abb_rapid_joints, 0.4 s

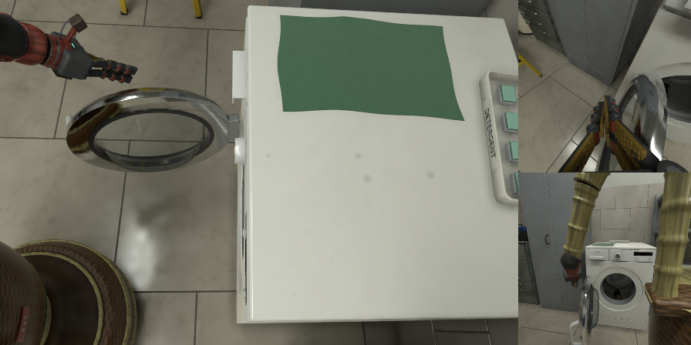R joints -76 25 57 78 -106 32 -42, 321 577 636, 60 30 -74, 57 -81 14, 0. Torso joints 90. Camera 573 -4 1438, 8 37 -92, 100 -2 8
MoveAbsJ [-75.9,24.6,56.7,77.9,-106.0,32.1,-41.9], vmax, fine, tool0;
g_MoveTo 0.0;
Set_torso [89.8];

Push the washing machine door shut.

MoveAbsJ [-74.4,20.5,61.2,79.9,-111.3,32.6,-37.3], vmax, fine, tool0;
g_MoveTo 0.4;
